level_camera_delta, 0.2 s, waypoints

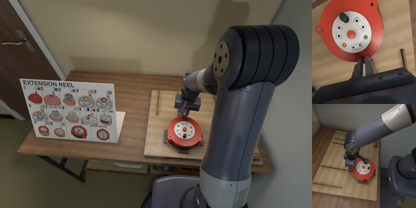R 142 626 429, 0 100 0, -99 0 17, 10. Base. Camera 1511, 0 78 62, 100 0 0

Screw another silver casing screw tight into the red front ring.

R501500501500501500490 B500500500
